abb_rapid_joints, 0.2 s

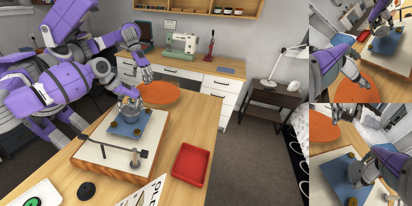R joints 131 56 -86 118 77 -69 41, 516 -136 1011, 0 0 -100, 91 42 0, 50, tips 15 2 125, 16 90 126, 6 44 66, -10 41 58. L joints 143 50 -92 119 87 -66 39, 486 80 1052, 0 0 -100, -82 57 0, 90, tips 15 5 125, 21 -99 125, 4 -99 126, -12 -100 122. Torso joints 360. Base. Camera 741 -649 1423, -19 80 -56, 97 25 3
T_ROB_R: MoveAbsJ [131.3,55.8,-85.8,118.1,77.3,-69.4,41.1], vmax, fine, tool0;
T_ROB_R: g_MoveTo 49.9;
T_ROB_R: Set_thumb [15.3,2.1,125.0];
T_ROB_R: Set_index [15.8,90.1,126.3];
T_ROB_R: Set_middle [6.1,44.0,65.5];
T_ROB_R: Set_ring [-9.9,41.1,57.9];
T_ROB_L: MoveAbsJ [143.5,49.6,-91.8,119.1,87.4,-66.2,38.9], vmax, fine, tool0;
T_ROB_L: g_MoveTo 89.8;
T_ROB_L: Set_thumb [15.2,5.5,124.6];
T_ROB_L: Set_index [21.0,-99.3,125.4];
T_ROB_L: Set_middle [4.3,-99.2,125.6];
T_ROB_L: Set_ring [-12.0,-99.8,121.9];
Set_torso [360.1];
Set_base [0.0,0.0,0.0];

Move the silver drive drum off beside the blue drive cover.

T_ROB_R: MoveAbsJ [137.1,54.0,-83.8,114.4,83.9,-73.7,38.6], vmax, fine, tool0;
T_ROB_R: g_MoveTo 35.1;
T_ROB_R: Set_thumb [16.0,27.5,123.8];
T_ROB_R: Set_index [17.0,64.6,125.1];
T_ROB_R: Set_middle [6.1,44.0,63.2];
T_ROB_R: Set_ring [-9.9,41.3,57.5];
T_ROB_L: Set_thumb [15.3,5.8,125.0];
T_ROB_L: Set_index [21.0,-99.0,125.6];
T_ROB_L: Set_middle [4.4,-99.4,125.6];
T_ROB_L: Set_ring [-12.0,-99.6,122.2];
